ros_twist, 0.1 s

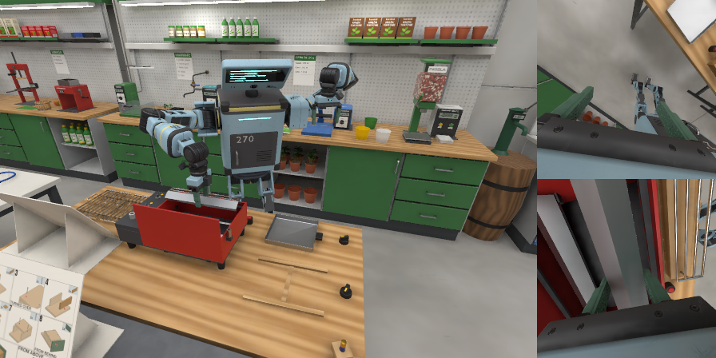R 519 -299 1031, 0 0 -100, -87 50 0, 56. L 298 314 1258, 0 0 -100, 0 -100 0, 110. Base. Camera 1495 -263 1615, -86 21 -46, 24 97 0

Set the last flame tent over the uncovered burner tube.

right_twist: {linear: {x: 0.002, y: -0.005, z: -0.063}, angular: {x: 0.00, y: 0.00, z: 0.00}}
right_gripper: {position: 0.043}
left_twist: {linear: {x: 0.000, y: 0.000, z: 0.000}, angular: {x: 0.00, y: 0.00, z: 0.00}}
left_gripper: {position: 0.110}
cmd_vel: {linear: {x: 0.000, y: 0.000}, angular: {z: 0.00}}
